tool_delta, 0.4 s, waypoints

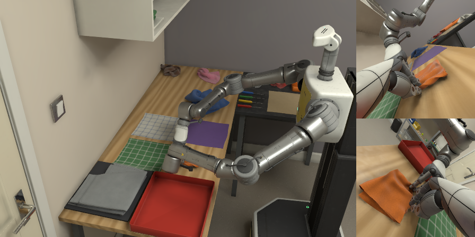R 5 1161 1530, -20 98 6, -15 3 -99, 0, tips 18 46 133, 26 56 136, 6 53 135, -11 55 132. L 16 1173 1459, 7 90 43, -14 43 -89, 0, tips 17 -43 135, 25 -57 136, 6 -56 136, -11 -52 132. Base. Camera 1195, 0 53 85, 100 0 0

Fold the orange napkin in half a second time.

R497502515500500500500t500501500i499498499m500501500r500500500 L500500500t501493498i499506498m500503499 B500500500
